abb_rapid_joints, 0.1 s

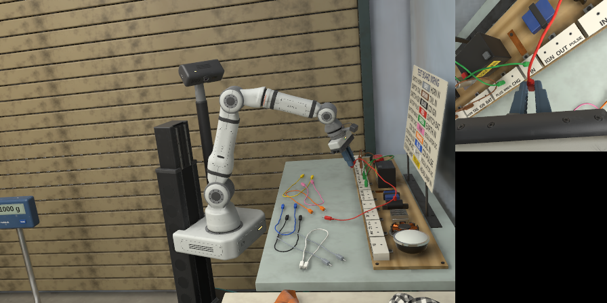R joints -18 10 99 8 50 26, 572 197 970, 30 22 -93, -16 -95 -27, 11. Torso joints 307. Base. Camera 1146 -1566 1534, -53 81 -25, 85 51 -12
MoveAbsJ [-18.4,10.1,99.2,8.5,50.2,25.6], vmax, fine, tool0;
g_MoveTo 10.8;
Set_torso [306.9];
Set_base [0.0,0.0,0.0];

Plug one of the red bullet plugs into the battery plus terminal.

MoveAbsJ [-26.2,8.2,103.8,-1.8,37.1,28.0], vmax, fine, tool0;
g_MoveTo 0.0;
Set_base [0.1,0.0,0.0];
